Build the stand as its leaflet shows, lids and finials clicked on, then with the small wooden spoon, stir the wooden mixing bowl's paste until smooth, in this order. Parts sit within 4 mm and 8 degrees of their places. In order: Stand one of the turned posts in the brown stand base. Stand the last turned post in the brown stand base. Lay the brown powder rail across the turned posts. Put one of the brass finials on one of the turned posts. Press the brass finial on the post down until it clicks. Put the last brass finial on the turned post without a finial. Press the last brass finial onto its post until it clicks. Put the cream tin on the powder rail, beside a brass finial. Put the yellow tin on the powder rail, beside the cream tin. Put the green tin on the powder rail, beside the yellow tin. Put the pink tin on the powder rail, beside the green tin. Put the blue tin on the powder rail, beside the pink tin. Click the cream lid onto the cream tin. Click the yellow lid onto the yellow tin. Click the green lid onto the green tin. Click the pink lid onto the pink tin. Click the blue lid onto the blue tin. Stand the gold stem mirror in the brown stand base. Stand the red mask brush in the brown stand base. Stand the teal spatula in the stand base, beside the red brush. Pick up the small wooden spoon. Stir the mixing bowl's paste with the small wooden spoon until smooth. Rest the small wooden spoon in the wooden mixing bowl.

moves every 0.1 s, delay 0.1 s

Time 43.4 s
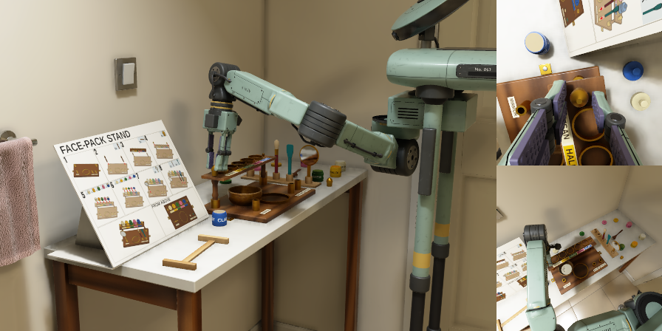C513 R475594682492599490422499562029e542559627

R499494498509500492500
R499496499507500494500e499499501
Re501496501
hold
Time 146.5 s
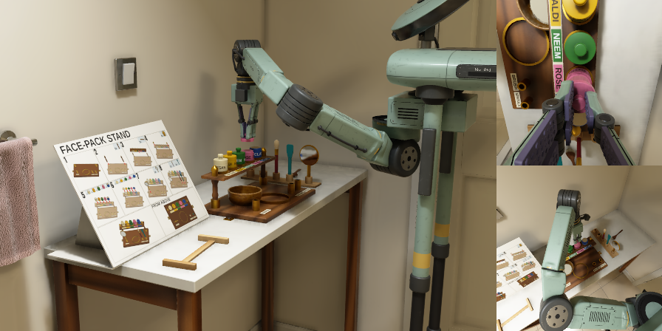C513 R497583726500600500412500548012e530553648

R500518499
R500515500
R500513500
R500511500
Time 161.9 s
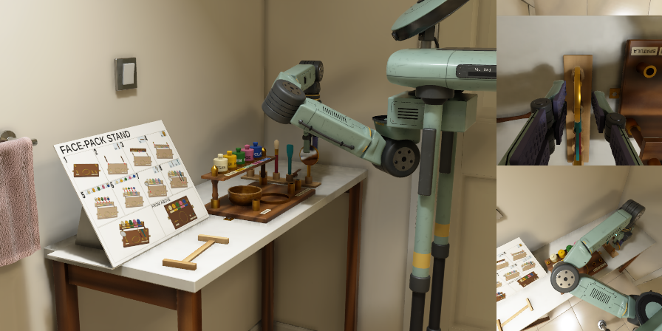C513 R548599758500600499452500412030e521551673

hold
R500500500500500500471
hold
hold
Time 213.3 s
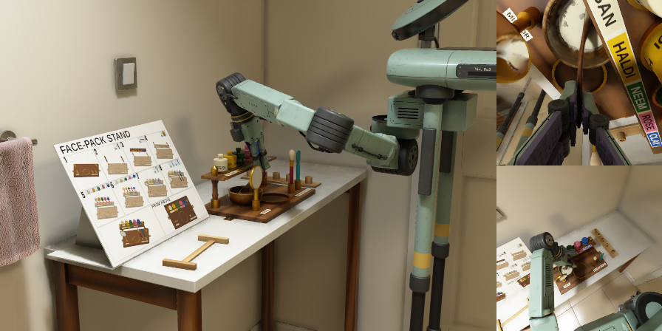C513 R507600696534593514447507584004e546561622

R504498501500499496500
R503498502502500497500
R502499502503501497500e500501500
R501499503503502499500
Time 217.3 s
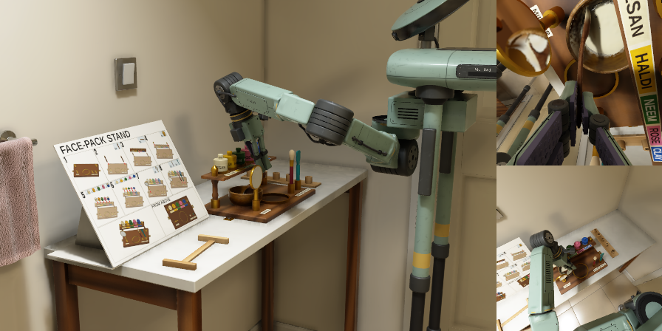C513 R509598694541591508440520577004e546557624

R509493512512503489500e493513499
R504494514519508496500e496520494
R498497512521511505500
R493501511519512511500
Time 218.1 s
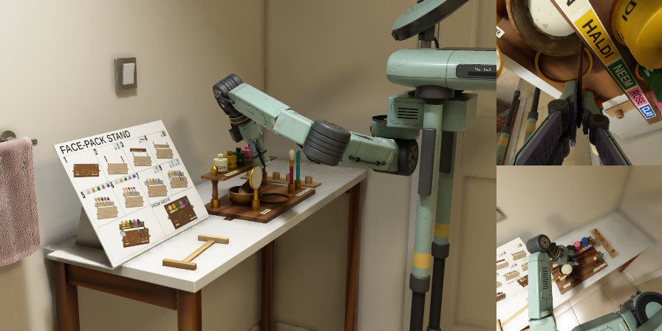C513 R506599700533591526458489590004e545568621

R491504488487492506500
R497502486486491501500e505477505
R502501487486490497500
R507500488488490493500
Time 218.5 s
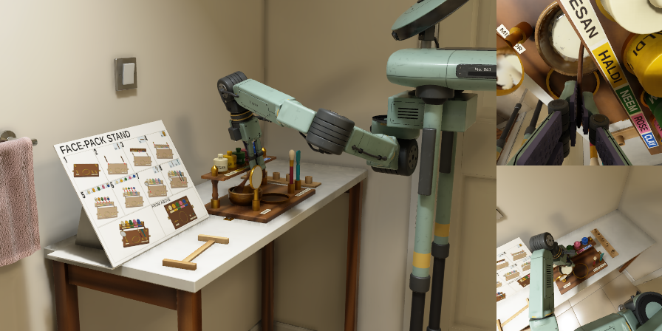C513 R504600695527595512447504585004e547560622

R512498492491491490500
R514496497494492487500
R514494503499494486500
R512493509505498486500
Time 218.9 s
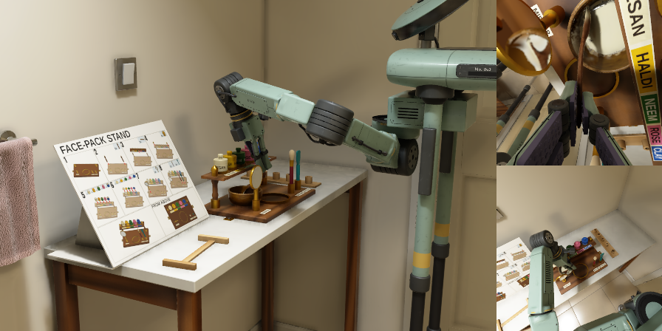C513 R509598694541591508440520578004e546557625

R509493512512503489500
R504494514519508495500e495522494
R498497512521511504500e499523491
R493501510519512511500e502522490
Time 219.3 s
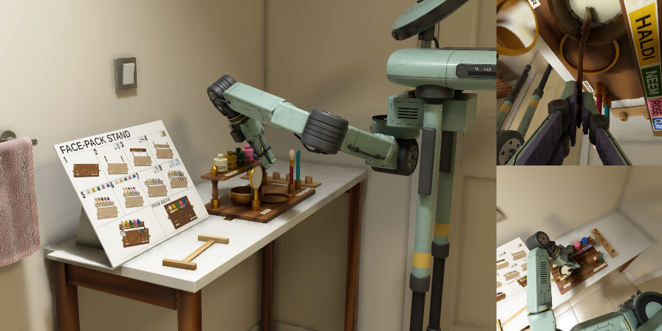C513 R511596699549584523449506586004e544565623

R490505507512510515500
R486507504504506517500
R485507499496500515500
R487506493491495511500
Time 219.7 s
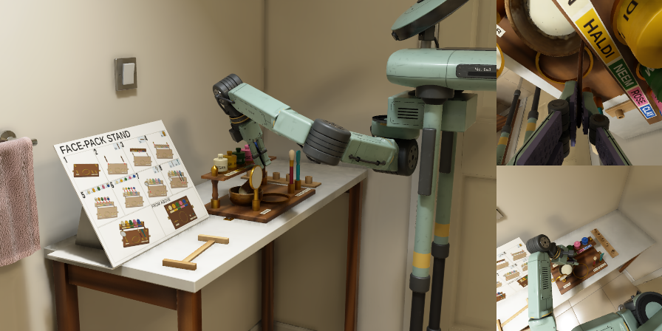C513 R506599700533591526458490590004e545568621

R491505488488492506500
R496503485486491502500
R502501486486491497500
R508499488488490493500
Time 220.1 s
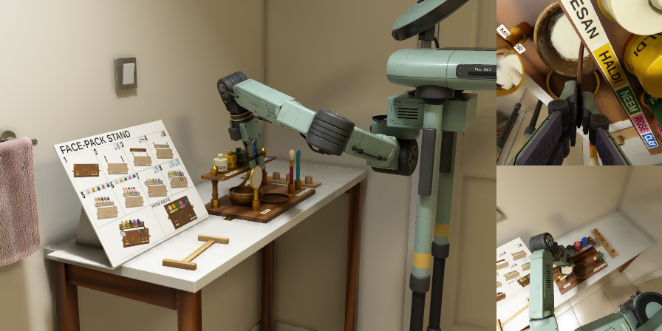C513 R504600695527595512448504585004e547561622

R512497493491491490500
R514496497494492487500e498490507
R513495503499495486500
R512493509505498486500
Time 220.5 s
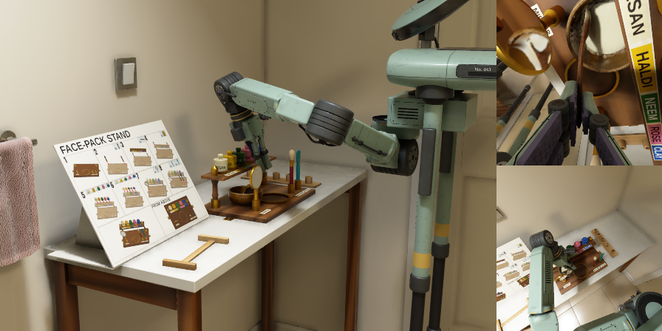C513 R509598694541591508441520578004e546557625

R509493512512503489500
R504494514519508495500
R498497512521511504500
R493501511519512511500
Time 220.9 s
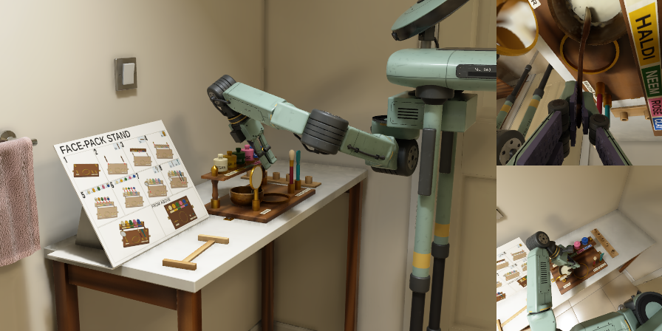C513 R511596699549584523449506586004e543565623

R490505507511509515500e504512492
R487507502502504515500e506499495
R489505499498500512500
R494502499498499506500
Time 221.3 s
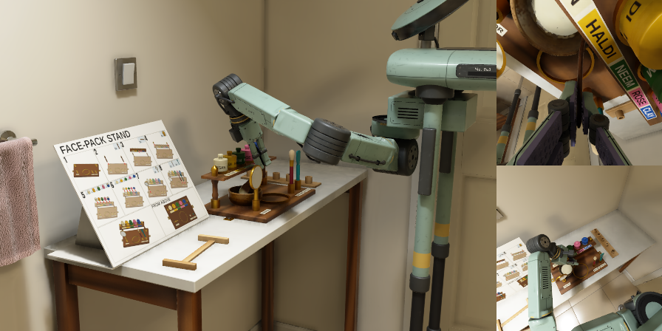C513 R507598700534590526457491590004e545567621

hold
hold
hold
R506497500501500494500
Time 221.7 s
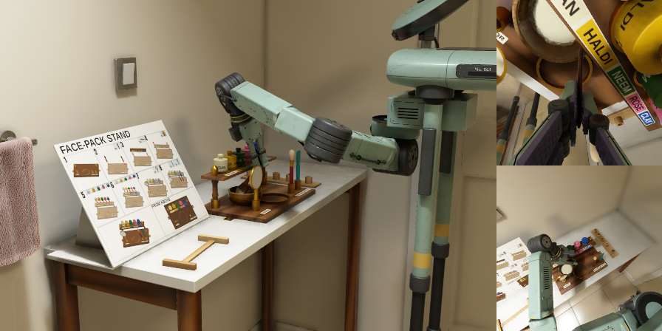C513 R506598700533591526457490590004e545567621

R512495499501499489500
R513494497497495484500
R511495494491492484500
R507498491484489488500
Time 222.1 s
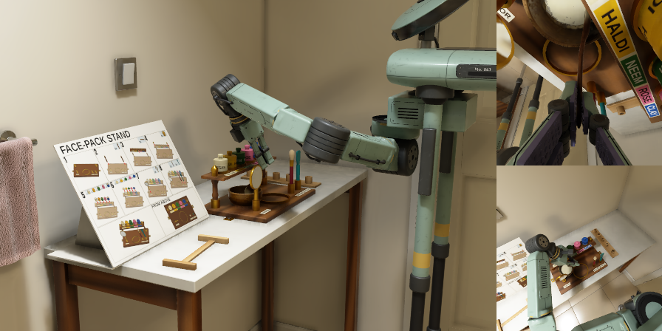C513 R511596699548584524450503587004e544566622

R503502489480489495500
R497506487482492503500e505475507
R491508488487497510500
R487507491494502514500
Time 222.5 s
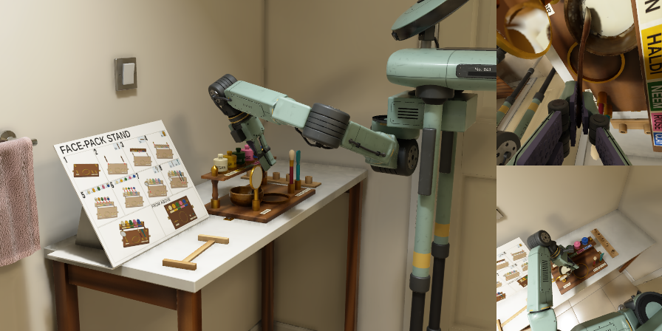C513 R510598694544589509441522578004e545557625

R486505497500506515500
R486504503506509514500
R488502508510510511500
R492501512512510507500
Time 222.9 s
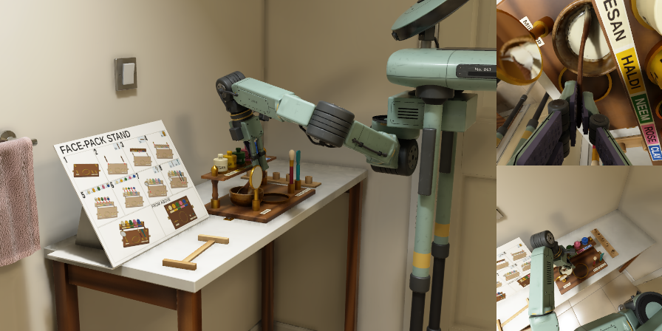C513 R504600695528595511447506584004e547560623

R498499514513509503500
R504497514514508499500
R509495511513507495500
R513494507510505489500
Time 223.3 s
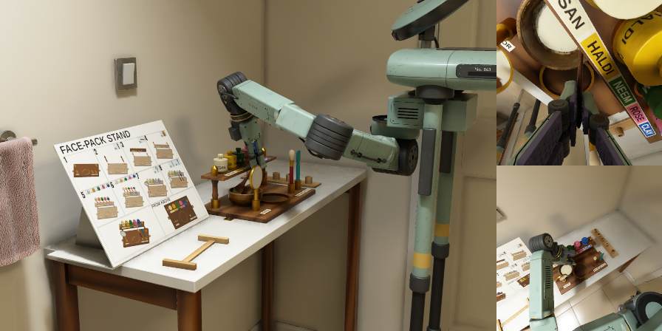C513 R505599700530592525457490590004e546567620

R515493502505501485500
R513493497496495483500e497493505
R511494493488490484500e498482508
R507498490482488489500e499476510
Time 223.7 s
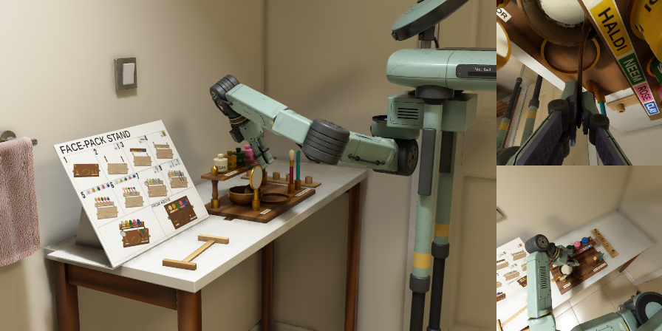C513 R511596699548584525451503587004e544566622

R503503488479489495500e502475509
R497506486482492503500e505477506
R491508488488497511500
R487507491495502514500
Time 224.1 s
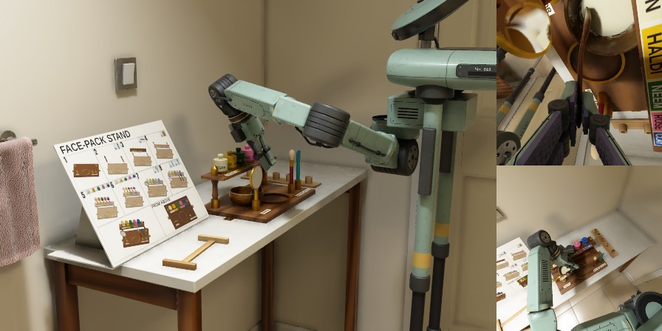C513 R510598694544589509440521578004e546557625

R486505497500506514500
R486504503505508513500
R488502508509510511500
R493501512512510507500
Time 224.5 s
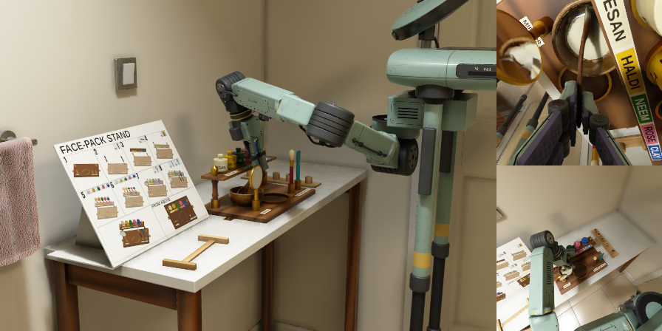C513 R504600695528595511447506584004e547559623

R498499514513510503500
R504497514514509499500
R508495511513507495500
R512494506510503490500
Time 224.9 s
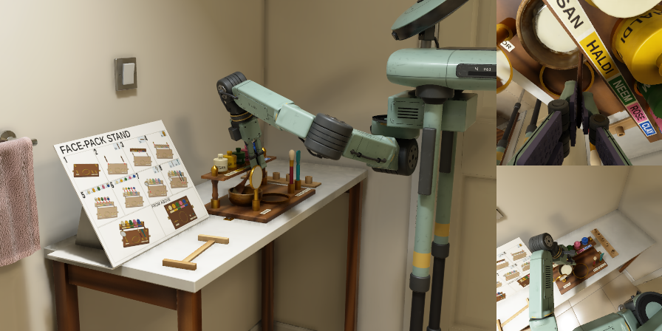C513 R505599700530592524457490590004e545567621

R515493502505500485500
R514493497496495483500e496493506
R511495493488491483500e497482509
R507498490482488488500
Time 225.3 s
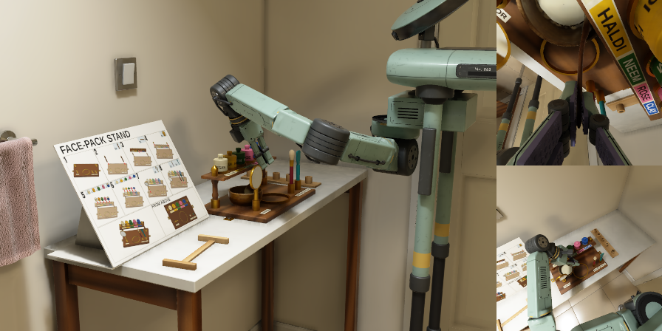C513 R511596699548584525451503587004e544566622

R503503488479488495500
R497506487482493504500
R491507487487497511500
R487507491494502514500
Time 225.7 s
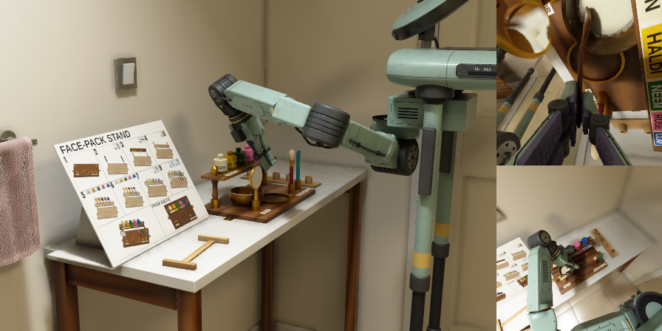C513 R510598694544589509441521578004e545558625

R485506497500506515500
R486504503506509513500
R488502508510509511500e503509493
R493500511512510507500
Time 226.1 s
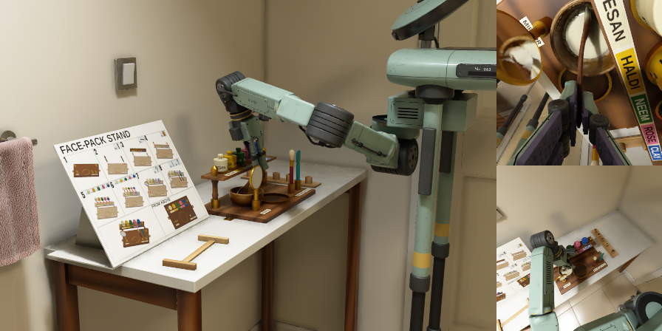C513 R504600695528595511446506584004e547559623

R498499514513510504500
R504498513513508498500
R509496510511506495500
R507496505507503495500
